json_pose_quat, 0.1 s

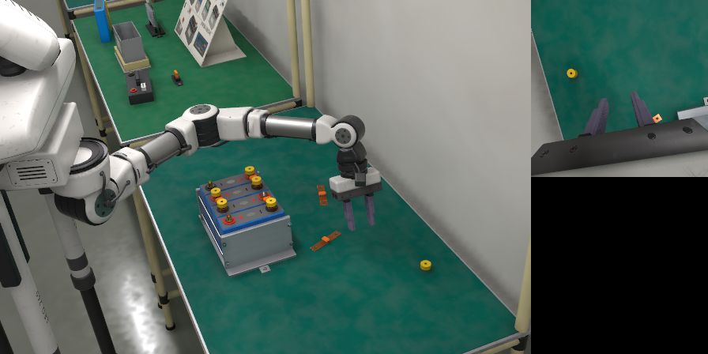R 833 82 121, 8 -30 -95, -96 -29 1, 40. Base. Camera 643 -1204 1160, -2 82 -57, 100 -4 -8
{"arm": {"position": [0.833, 0.082, 0.121], "rotation": [0.098, 0.793, -0.588, 0.125], "gripper": 0.040}, "base": [0.000, 0.000, 0.000]}

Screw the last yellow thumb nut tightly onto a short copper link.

{"arm": {"position": [0.860, 0.072, 0.109], "rotation": [0.098, 0.836, -0.519, 0.151]}}
